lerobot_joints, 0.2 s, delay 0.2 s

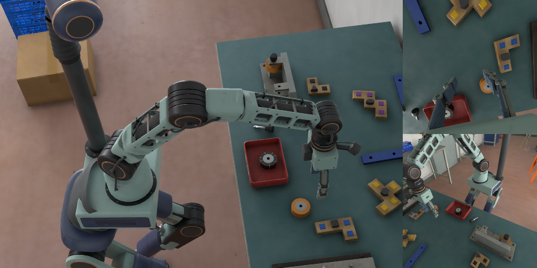R joints 21 32 28 87 -16 65 2, 565 -18 885, 0 0 -100, 13 -99 0, 74. Torso joints 221. Base. Camera 393 -1028 2455, -8 60 -80, 100 4 -7
{"j1.pos": 21.5, "j2.pos": 32.2, "j3.pos": 28.1, "j4.pos": 87.2, "j5.pos": -16.4, "j6.pos": 64.8, "j7.pos": 2.5, "grip.pos": 54, "t1.pos": 221.4, "forward.pos": 0.0, "left.pos": 0.0, "turn_left.pos": 0.0}

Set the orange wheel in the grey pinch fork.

{"j1.pos": 24.9, "j2.pos": 29.2, "j3.pos": 28.1, "j4.pos": 91.7, "j5.pos": -15.3, "j6.pos": 62.9, "j7.pos": -0.2, "grip.pos": 54, "t1.pos": 221.4, "forward.pos": 0.0, "left.pos": 0.0, "turn_left.pos": 0.0}
